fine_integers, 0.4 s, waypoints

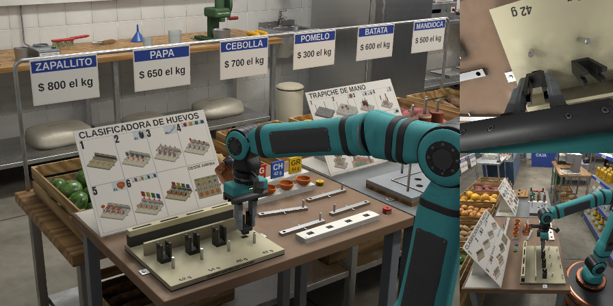R 502 167 56, 0 0 -100, -13 99 0, 30. Camera -842 872 767, 85 -42 -32, -44 -90 0
50195,16677,5640,2107,-31325,-33,2957

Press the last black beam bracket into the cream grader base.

50263,16778,3926,2106,-31325,-34,1857
